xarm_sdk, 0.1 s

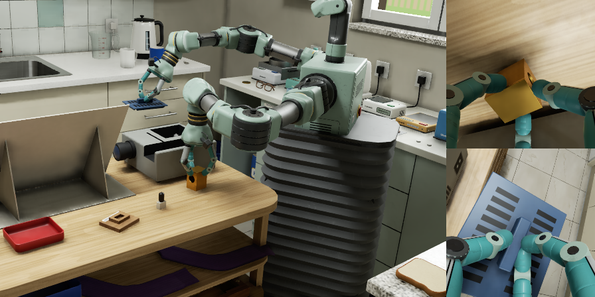R 660 124 171, 35 45 -82, 79 -62 0, 7, tips 0 -18 145, 6 5 144, -6 6 143. L 330 403 61, 0 0 -100, 31 95 0, 35, tips 0 22 144, 25 -11 146, -26 -11 146. Base. Camera -274 1824 703, 32 -88 -35, -93 -36 6
right.set_servo_cartesian([660.0, 123.7, 171.3, -179.8, -35.0, 51.6])
right.set_gripper_position(40)
right.move_thumb(0.0, -17.7, 145.1)
right.move_index(6.3, 5.5, 144.0)
right.move_middle(-5.5, 5.7, 142.9)
left.set_servo_cartesian([330.4, 403.0, 60.8, -179.9, 0.0, 161.9])
left.set_gripper_position(210)
left.move_thumb(0.0, 21.8, 144.3)
left.move_index(24.8, -10.6, 145.7)
left.move_middle(-25.6, -11.1, 145.6)
base.move(0.0, 0.0, 0.0)

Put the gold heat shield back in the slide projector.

right.set_servo_cartesian([660.1, 123.7, 171.5, -179.8, -35.0, 51.6])
right.set_gripper_position(121)
right.move_thumb(0.0, 16.2, 121.1)
right.move_index(-4.7, -19.5, 128.0)
right.move_middle(5.4, -17.3, 128.0)
left.set_servo_cartesian([333.3, 401.2, 99.2, -180.3, -0.2, 160.9])
left.set_gripper_position(120)
left.move_thumb(0.0, 20.0, 143.7)
left.move_index(12.8, -7.6, 141.7)
left.move_middle(-13.8, -8.0, 141.9)
base.move(0.0, 0.1, 0.0)
